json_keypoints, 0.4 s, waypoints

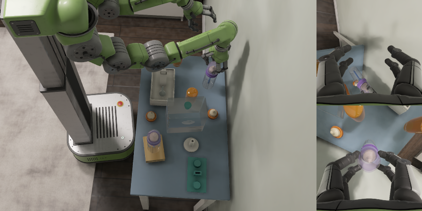R 654 -77 185, -2 -1 -100, -34 94 0, 39, tips 20 -28 145, 18 27 146, -18 26 145, -18 -27 145. L 653 167 207, 63 -9 -77, 77 -4 63, 85, tips 19 51 146, 18 -50 147, -18 -50 147, -18 50 147. Base. Camera 286 -808 1407, 6 41 -91, 99 -12 1
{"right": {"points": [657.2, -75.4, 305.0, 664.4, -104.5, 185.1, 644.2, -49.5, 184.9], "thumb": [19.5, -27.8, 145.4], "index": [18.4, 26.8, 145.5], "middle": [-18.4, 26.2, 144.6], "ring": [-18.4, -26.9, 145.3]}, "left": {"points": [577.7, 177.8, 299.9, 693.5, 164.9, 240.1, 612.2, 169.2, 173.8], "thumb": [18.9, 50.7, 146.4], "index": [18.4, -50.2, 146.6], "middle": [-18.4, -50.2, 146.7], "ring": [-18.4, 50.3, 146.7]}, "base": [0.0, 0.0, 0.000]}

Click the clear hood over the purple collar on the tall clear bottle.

{"right": {"points": [660.7, -73.6, 300.6, 660.6, -97.2, 181.0, 645.8, -56.4, 180.8], "thumb": [18.0, 0.4, 134.3], "index": [18.4, -13.7, 126.0], "middle": [-18.4, -12.8, 126.6], "ring": [-18.4, 13.6, 125.8]}, "left": {"points": [577.8, 178.0, 299.2, 693.7, 165.1, 239.5, 612.2, 169.4, 173.1], "thumb": [18.9, 50.4, 146.3], "index": [18.4, -50.9, 146.5], "middle": [-18.4, -50.3, 146.5], "ring": [-18.4, 50.3, 146.6]}}
